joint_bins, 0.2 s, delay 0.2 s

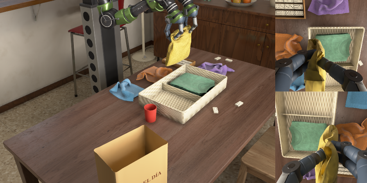R joints -20 10 112 -9 -79 -171, 552 -70 311, 5 -1 -100, -99 -16 -5, 2, tips 0 5 140, 12 23 145, -12 26 145. L joints -20 10 112 -11 -79 -167, 552 74 312, 6 1 -100, 99 -9 6, 0, tips 0 0 142, 12 -14 147, -12 -20 144. Torso joints 757. Base. Camera 1395 -1301 864, -58 63 -51, 75 66 -4

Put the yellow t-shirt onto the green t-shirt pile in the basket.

129 129 123 127 135 127 0 128 128 128 128 128 128 128 128 128 128 129 123 127 133 128 0 128 128 128 128 128 128 128 128 128 128 128 128 128
